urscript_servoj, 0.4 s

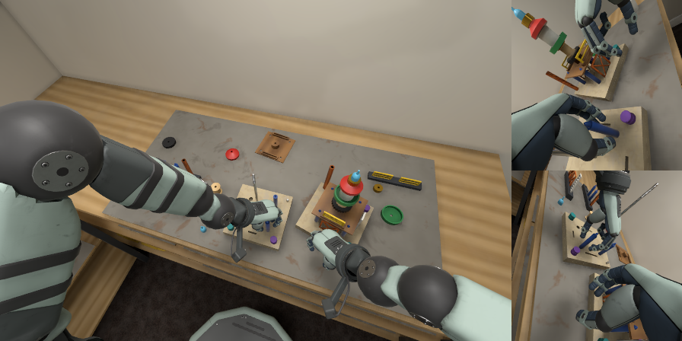R joints 130 55 45 139 35 13 -61, 390 -144 93, 0 0 -100, 71 71 0, 32, tips 13 17 105, 20 62 105, 5 62 105, -8 34 55. L joints 139 -9 20 123 -10 19 -26, 431 -2 69, 2 -1 -100, -71 71 -2, 24, tips 13 -21 104, 20 -58 106, 5 -58 105, -8 -34 52. Torso joints 680. Base. Camera 219 -87 675, 50 23 -83, 32 -94 -7
servoj([2.2615, 0.9671, 0.7814, 2.4205, 0.6114, 0.2279, -1.0666]) # right
rq_move(154) # right
set_thumb([0.013, 0.017, 0.105]) # right
set_index([0.020, 0.062, 0.105]) # right
set_middle([0.005, 0.062, 0.105]) # right
set_ring([-0.008, 0.034, 0.055]) # right
servoj([2.4339, -0.1638, 0.3440, 2.1460, -0.1755, 0.3321, -0.4586]) # left
rq_move(178) # left
set_thumb([0.013, -0.021, 0.104]) # left
set_index([0.020, -0.058, 0.106]) # left
set_middle([0.005, -0.058, 0.105]) # left
set_ring([-0.008, -0.034, 0.052]) # left
set_torso([0.680])
set_base([0.000, 0.000, 0.0000])

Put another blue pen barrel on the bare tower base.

set_index([0.020, 0.061, 0.105]) # right
servoj([2.4525, -0.1597, 0.3478, 2.1516, -0.1743, 0.3200, -0.4539]) # left
set_ring([-0.008, -0.033, 0.055]) # left
